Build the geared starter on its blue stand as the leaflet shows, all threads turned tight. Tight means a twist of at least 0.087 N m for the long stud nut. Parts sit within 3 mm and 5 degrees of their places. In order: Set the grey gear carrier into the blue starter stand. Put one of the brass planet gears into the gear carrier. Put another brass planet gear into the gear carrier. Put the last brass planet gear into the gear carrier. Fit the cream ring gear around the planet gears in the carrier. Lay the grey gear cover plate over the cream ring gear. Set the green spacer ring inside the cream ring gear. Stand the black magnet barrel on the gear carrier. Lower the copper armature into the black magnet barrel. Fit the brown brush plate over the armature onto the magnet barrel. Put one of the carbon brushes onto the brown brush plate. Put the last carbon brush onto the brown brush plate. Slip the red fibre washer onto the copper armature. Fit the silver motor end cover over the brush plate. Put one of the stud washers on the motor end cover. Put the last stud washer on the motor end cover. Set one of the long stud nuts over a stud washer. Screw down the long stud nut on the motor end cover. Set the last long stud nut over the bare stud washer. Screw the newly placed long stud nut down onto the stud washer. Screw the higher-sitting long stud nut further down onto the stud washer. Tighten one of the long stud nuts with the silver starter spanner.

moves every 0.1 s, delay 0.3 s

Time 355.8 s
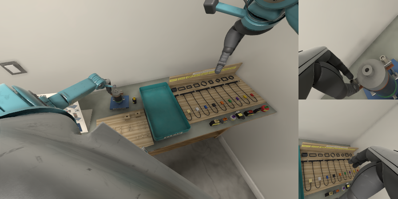C552 R557552330500600500555500584096t515488623i521606624m504606625e594535266 L429658392501600500514500401004t515468625i516440625m506457575e406587304

L499500480
L504500477
L506500490
L507500503
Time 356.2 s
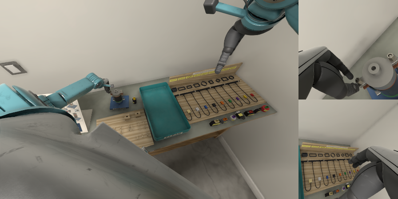C552 R557552330500600500555500584096t515488623i521606624m504606625e593535266 L426657392501600500514500401004t515467625i516439625m506457575e404586303

L507501506
L508500504
L511500501
L514499499
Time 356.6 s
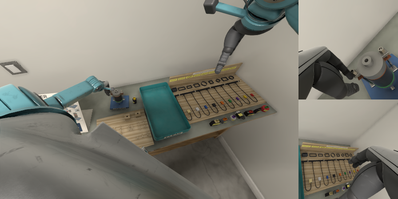C552 R557552330500600500555500584096t515488623i521606624m504606625e594535266 L428658387500600500514500401004t515467625i516440625m506457575e402586300

L517499498
L516500506
L512501520
L508501523
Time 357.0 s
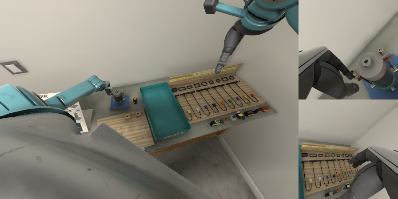C552 R557551330500600500555500584096t515488623i521606624m504606625e594535266 L429658388499600500515500401005t515467625i515438626m506457575e404587301

L507500513
L498502500
L493500495e492494498
L491499496
